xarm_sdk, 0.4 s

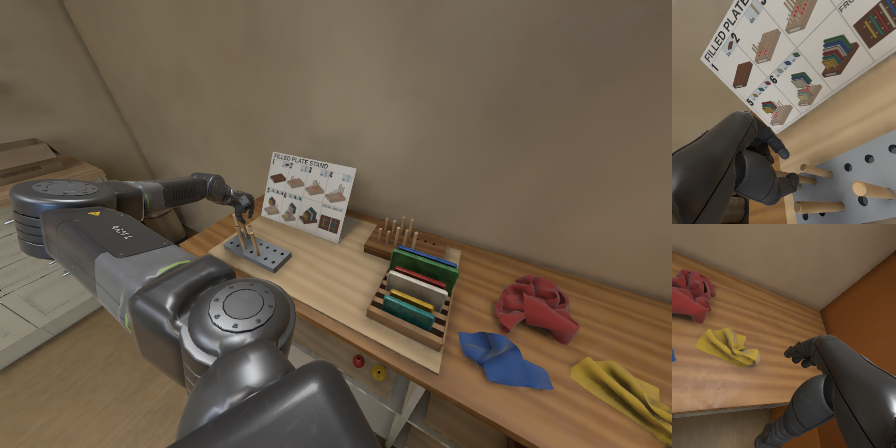R 501 -189 313, 0 0 -100, 100 0 0, 96, tips 15 -12 123, 21 106 124, 4 106 125, -13 107 122, -28 104 102. L 94 821 151, -6 17 -98, -78 -63 -6, 10, tips 15 -29 124, 15 -64 125, 6 -43 74, -10 -40 66, -22 -39 60. Base. Head 60 36. Camera 43 78 612, 40 70 -59, 86 -51 -2
right.set_servo_cartesian([500.5, -189.2, 313.2, -179.9, 0.0, 90.0])
right.set_gripper_position(850)
right.move_thumb(14.9, -12.0, 123.1)
right.move_index(21.1, 105.6, 124.2)
right.move_middle(3.9, 106.3, 125.3)
right.move_ring(-12.5, 106.7, 121.6)
right.move_little(-28.1, 104.4, 102.2)
left.set_servo_cartesian([94.2, 821.2, 151.0, -176.4, 10.0, -50.4])
left.set_gripper_position(87)
left.move_thumb(14.8, -29.1, 124.3)
left.move_index(15.0, -64.4, 125.2)
left.move_middle(6.2, -43.4, 74.4)
left.move_ring(-9.9, -40.4, 66.1)
left.move_little(-21.6, -39.3, 59.5)
base.move(0.0, 0.0, 0.0)
head.move(59.6, 35.8)

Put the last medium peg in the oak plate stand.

right.set_servo_cartesian([500.8, -189.0, 313.2, -179.9, 0.0, 90.0])
left.set_servo_cartesian([94.9, 821.2, 113.1, -176.5, 10.1, -50.4])
left.set_gripper_position(58)
left.move_thumb(14.8, -32.1, 124.3)
left.move_index(15.0, -61.4, 125.2)
left.move_middle(6.1, -43.5, 74.6)
left.move_ring(-9.9, -40.4, 66.2)
left.move_little(-21.5, -39.8, 59.1)
base.move(-0.1, 0.2, 0.0)
